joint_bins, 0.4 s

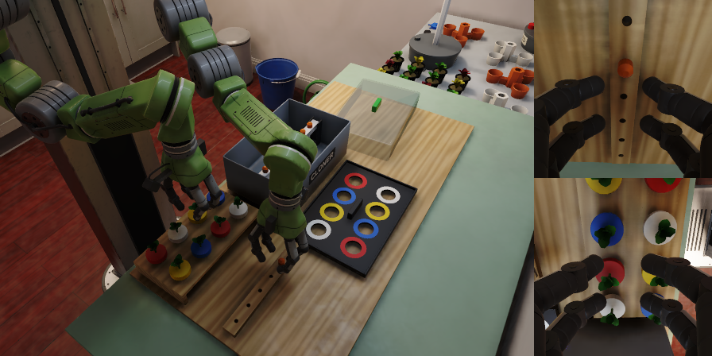R joints -13 -39 87 67 116 153 -51, 411 -124 167, 0 0 -100, -100 0 0, 29, tips 19 -22 146, 18 23 146, -18 23 147, -18 -23 147. L joints -25 30 24 40 156 109 -10, 580 -81 66, 0 -20 -98, 100 0 0, 29, tips 18 23 147, 18 -23 146, -18 -23 146, -18 23 147. Torso joints 805. Base. Camera 857 -464 774, -43 56 -71, 82 58 -3

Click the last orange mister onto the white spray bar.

128 129 127 128 128 128 129 59 128 128 128 128 128 128 128 128 128 128 128 128 129 128 128 128 128 128 127 60 128 128 128 128 128 128 128 128 128 128 128 128 128 128 128 128
